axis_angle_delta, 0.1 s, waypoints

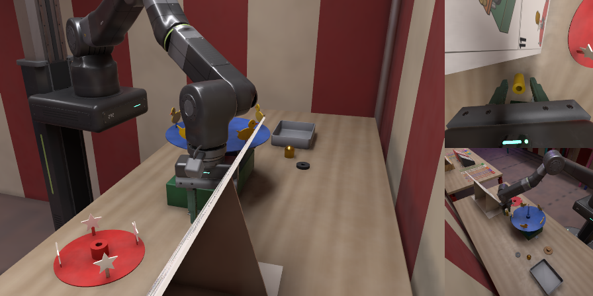R 670 -376 37, 0 0 -100, -94 -33 0, 46. Base. Camera 959 -911 426, -40 83 -38, 90 43 -1

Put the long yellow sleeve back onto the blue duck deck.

position: 0.0 0.0 0.0; rotation: -0.69 -0.55 0.47 0.1; gripper: 0.6
base: 0.0 0.1 0.0
